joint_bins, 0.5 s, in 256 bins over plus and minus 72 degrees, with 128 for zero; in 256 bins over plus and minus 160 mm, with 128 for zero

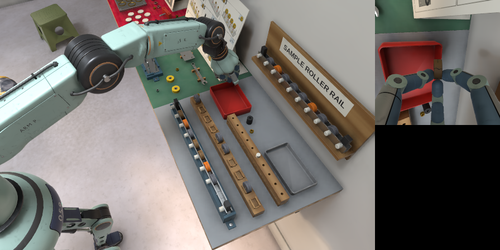R joints -16 64 38 -12 48 53, 756 186 90, 41 -2 -91, 78 -52 36, 9, tips 0 -13 146, 12 8 146, -8 5 144. Torso joints 272. Base. Camera 363 -402 778, 19 55 -81, 92 -39 -5

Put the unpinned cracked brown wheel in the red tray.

128 133 128 127 123 129 0 128 127 129 128 128 128 128 128 128 128 128 128 128
